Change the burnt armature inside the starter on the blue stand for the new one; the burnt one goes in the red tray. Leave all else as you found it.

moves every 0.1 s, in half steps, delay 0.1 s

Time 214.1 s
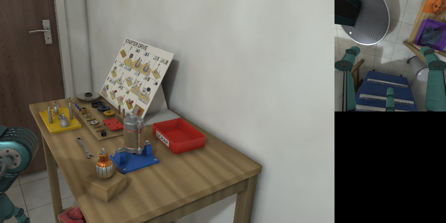C523 R417623362500600500596500527148t500416653i573542653m427542653e374538357

hold
R520496499500492500500t500506500i495497500m505497500
R556490497500482500500t500512500i490494500m510494500
R581482500499472498500i490494500m510494500
R591476502499466498500t500509500i491495500m509495500
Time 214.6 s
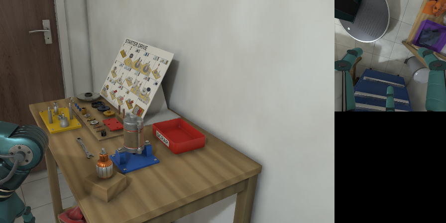C523 R424621361500600500594500535135t500424653i565538653m435538653e379537357

R586470506499464498500t500506500i491495500m509495500
R579462509499464498500t500505500i491495500m509495500
R570458514499462498500t500505500i491495500m509495500
R564456517500462497500t500507500i491495500m509495500
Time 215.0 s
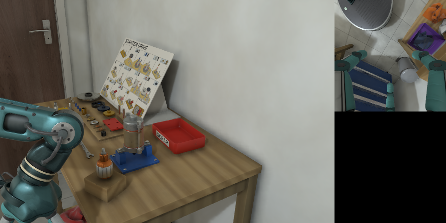C523 R442615363501600500581499558113t500433653i555532653m445532653e395530361

R557454520499464498500t500508500i491495500m509495500
R553450523499464498500t500508500i490494500m510494500
R548448525499462498500t500508500i490494500m510494500
R543446526500462497500t500508500i490494500m510494500
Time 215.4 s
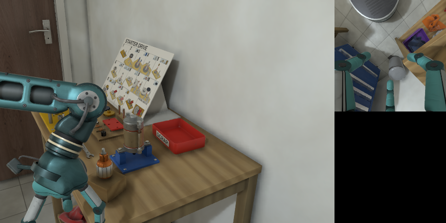C523 R454604367502600500562499578090t500442653i544526653m456526653e402525365

R540442529500464497500t500508500i490494500m510494500
R536442530499464498500t500508500i489494500m511494500
R533442530499464498500t500511500i489494500m511494500
R533440532500462497500t500512500i489493500m511493500
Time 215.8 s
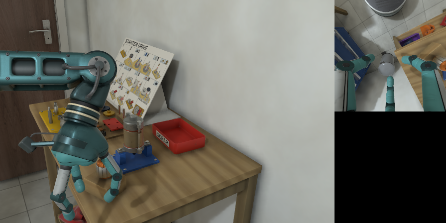C523 R462592373503600500539499592065t500452653i532519653m468519653e405523369

R530438532500462497500t500512500i489493500m511493500
R527438535499464498500t500513499i489493499m511493499
R525444529499468498500t500513499i494497499m506497499
R521456524499474498500t500513500i495497500m505497500
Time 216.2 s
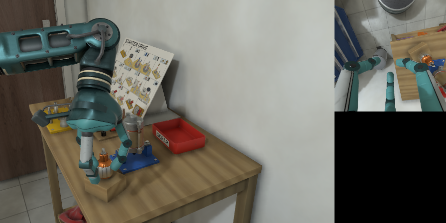C523 R468579380505600501513499599035t500467653i520511653m480511653e406521373

R513474515500484500500t500512500
Rt500501500i495497499m505497499
R501498502t500504498i491495496m509495496
Rt500501500i499499499m501499499
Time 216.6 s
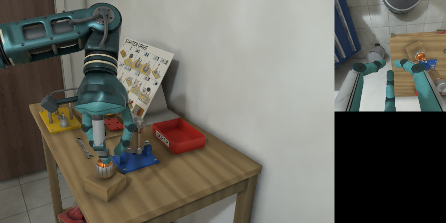C523 R470575383505600501503499600020t500477652i514508652m486508652e407519375

Rt500504501i503501501m497501501
Rt500502501
hold
B503500505
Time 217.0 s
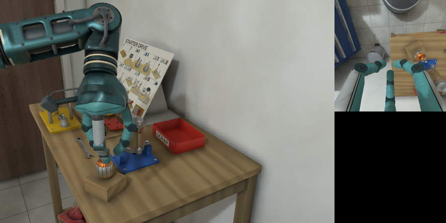C523 R470575383505600501503499600021t500481653i516509652m484509652e407519375

B512500518
B523501536
R504502505 B533502553
R506506508498498501500 B540502563
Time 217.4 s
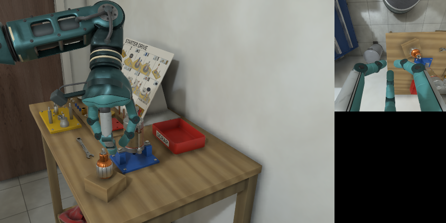C523 R473574393505600502496498600021t500481653i516509652m484509652e410519380

B543503567
R501502504 B543503567
B539502562
R496496498 B532502548
